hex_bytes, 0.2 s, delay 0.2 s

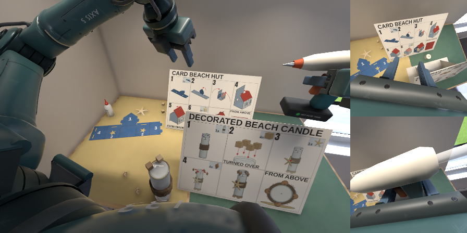R 362 172 306, 17 42 89, 98 0 -19, 55. L 19 159 412, 35 82 45, 80 -1 -61, 48. Base. Camera 565, 0 69 73, 100 0 0

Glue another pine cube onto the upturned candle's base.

80080080080080080085A6F67917C2720758926911800800800
